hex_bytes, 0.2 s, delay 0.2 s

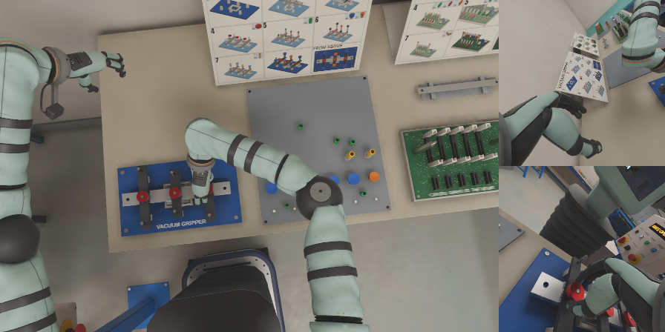R -118 981 107, -1 100 -1, -23 -1 -97, 30, tips 13 18 104, 20 61 105, 5 61 105. L -301 746 311, 0 100 0, -79 0 -62, 50, tips 13 -8 105, 20 -71 106, 5 -71 106. Base. Camera 1042, 0 99 17, 100 0 0

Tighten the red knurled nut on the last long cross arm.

8008008007FB7FD80CA817FE8238008007EF8018007EF801800800800800800800612800800800800800800800800800800800800
